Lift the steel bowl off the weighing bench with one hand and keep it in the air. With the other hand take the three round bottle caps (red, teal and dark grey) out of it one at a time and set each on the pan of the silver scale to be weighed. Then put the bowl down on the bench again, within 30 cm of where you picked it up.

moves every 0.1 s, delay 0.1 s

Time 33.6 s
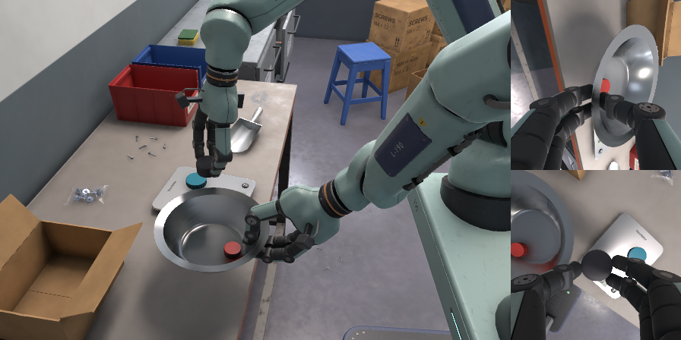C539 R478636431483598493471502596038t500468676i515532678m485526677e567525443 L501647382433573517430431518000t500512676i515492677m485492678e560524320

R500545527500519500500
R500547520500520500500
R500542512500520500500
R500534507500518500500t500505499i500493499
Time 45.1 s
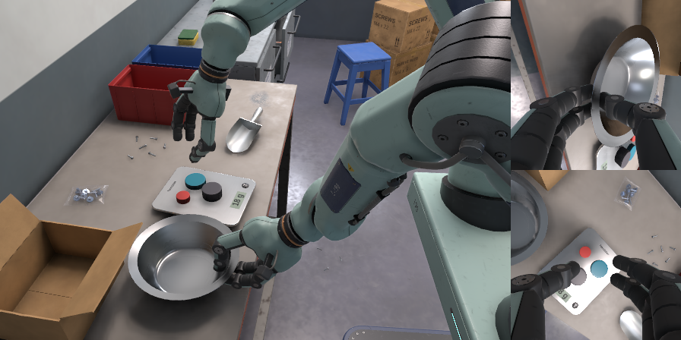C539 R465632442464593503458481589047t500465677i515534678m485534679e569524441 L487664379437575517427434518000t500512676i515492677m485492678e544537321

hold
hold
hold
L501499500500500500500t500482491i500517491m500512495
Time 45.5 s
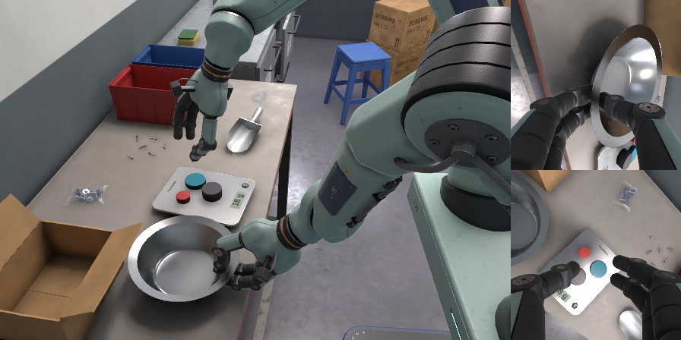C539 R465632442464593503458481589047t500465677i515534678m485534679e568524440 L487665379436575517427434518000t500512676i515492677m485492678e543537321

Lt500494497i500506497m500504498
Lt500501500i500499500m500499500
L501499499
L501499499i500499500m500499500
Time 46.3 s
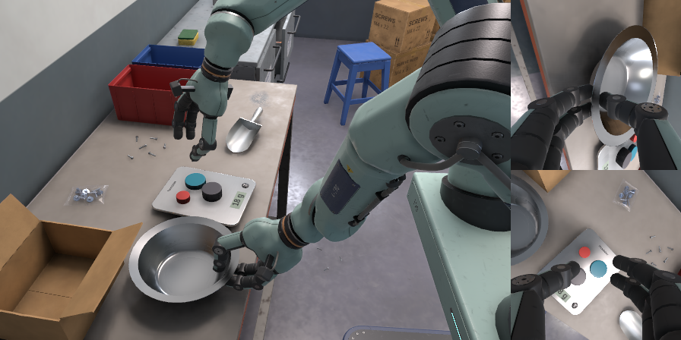C539 R465632442464593503458481589047t500465677i515534678m485534679e568524440 L488664379437575517427434518004t500515676i515489678m485488678e545536321

L511487497t500512500i500486500m500487500
L516482496t500512500i500487501m500488500
L520477495t500511500i500488501m500488500
L523473494t500508500i500491500m500491500
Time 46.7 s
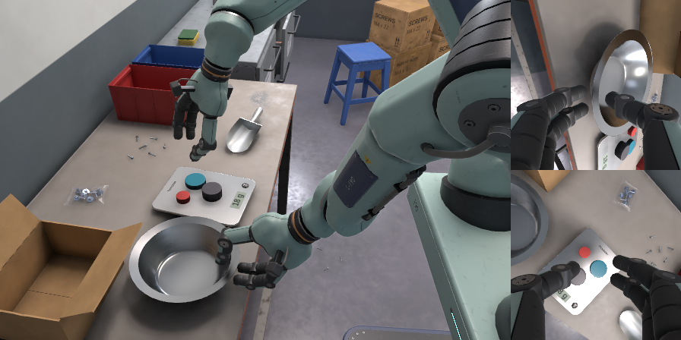C539 R465632442464593503458481589047t500465677i515534678m485534679e568524440 L493658377436575517427434518032t500529677i515474678m485474678e552530318

L524471494i500494500
L523473494
L520476495
L516482496
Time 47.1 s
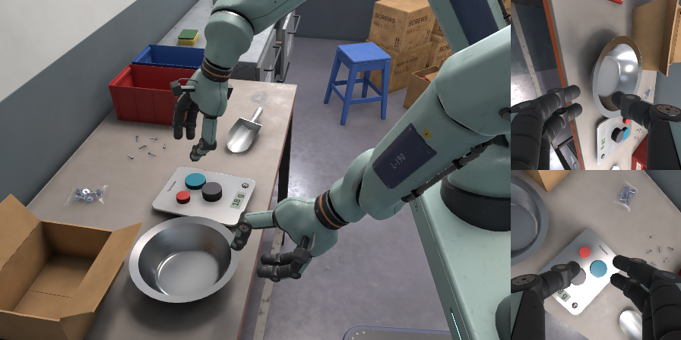C539 R465632442464593503458481589047t500465677i515534678m485534679e568524440 L503646375436575517427434518045t500535677i515467678m485467678e565521313

L511487497
L505493499
hold
L500500500
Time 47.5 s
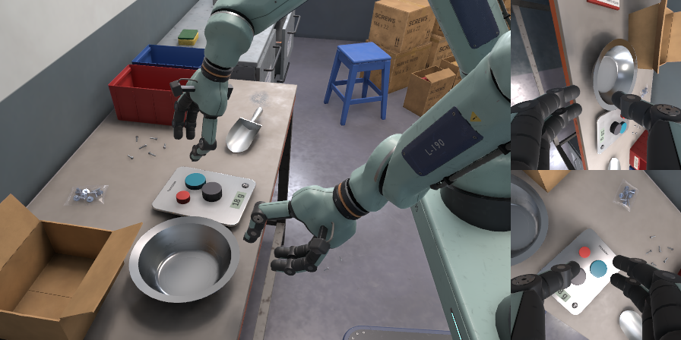C539 R465632442464593503458481589047t500465677i515534678m485534679e568524440 L507641374436575517427434518046t500535677i515467678m485467678e570518312

hold
hold
hold
hold
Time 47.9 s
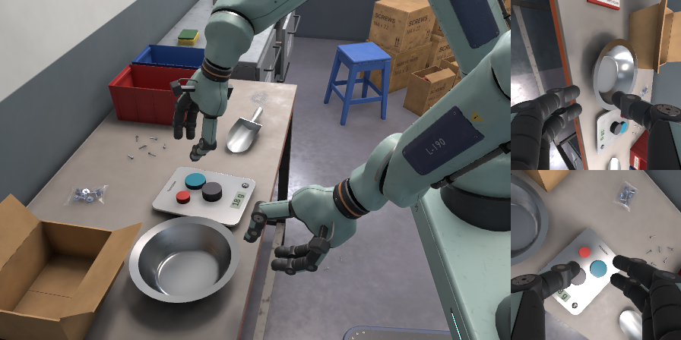C539 R465632442464593503458481589047t500465677i515534678m485534679e568524440 L507641374436575517427434518046t500535677i515467678m485467678e570518312

hold
hold
hold
hold
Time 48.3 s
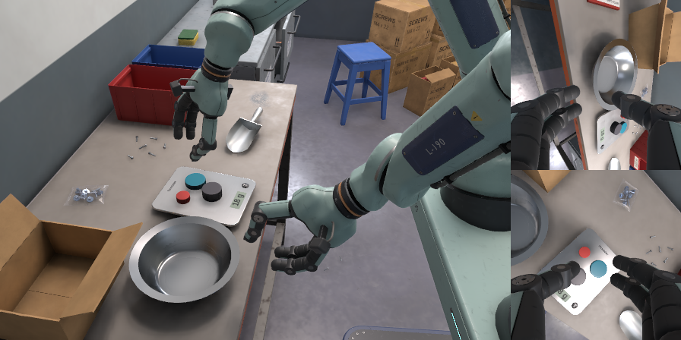C539 R465632442464593503458481589047t500465677i515534678m485534679e568524440 L506641374436575517427434518046t500535677i515467678m485467678e570518312

done
